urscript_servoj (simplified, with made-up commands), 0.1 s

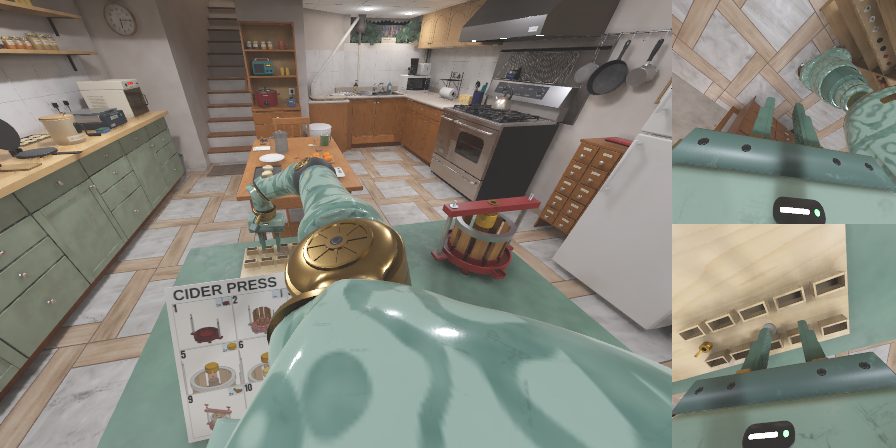R joints 78 79 -109 48 -86 73 23, 324 -717 61, 1 1 -100, 99 16 2, 39. L joints 122 59 -96 119 153 -122 61, 376 263 350, -1 0 -100, -66 -75 0, 26. Torso joints 396. Base. Head -86 35. Camera 53 -88 601, 6 -82 -57, -100 -7 0
right: servoj([1.3621, 1.3798, -1.9046, 0.8307, -1.5010, 1.2798, 0.4052])
right: rq_move(165)
left: servoj([2.1234, 1.0368, -1.6811, 2.0801, 2.6645, -2.1298, 1.0688])
left: rq_move(194)
set_torso([0.396])
set_base([0.000, 0.000, 0.0000])
set_head([-1.4992, 0.6056])

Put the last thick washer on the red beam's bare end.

right: servoj([1.3620, 1.3798, -1.9043, 0.8306, -1.5015, 1.2798, 0.4024])
set_base([0.000, 0.000, 0.0007])
